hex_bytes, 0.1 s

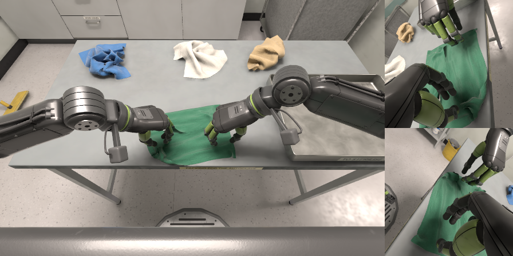R 89 463 249, -1 100 1, -100 0 -3, 34, tips 15 22 124, 23 72 125, 6 71 126, -10 40 66, -21 39 59. L -93 460 245, 1 100 0, -87 1 -50, 16, tips 16 -32 123, 23 -62 125, 6 -63 125, -10 -41 65, -21 -39 59. Base. Head 0 58. Camera 1326, 0 85 53, 100 0 0

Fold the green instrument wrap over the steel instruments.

8567EC81D800800800A548008008008008008008008008008008008008008008008248298007FE800790C5F800800800800800800800800800800800800800800800800800800800800
